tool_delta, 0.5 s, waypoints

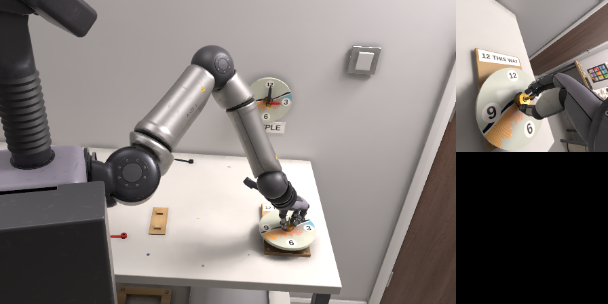R 210 768 869, 0 100 0, 82 0 58, 18, tips 11 22 104, 20 54 105, 5 52 105, -8 35 47. Base. Camera 830, 3 54 84, 100 -6 0

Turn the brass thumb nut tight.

R501499501501500639486t503508498i500498499m500501500r499501500 B500500500
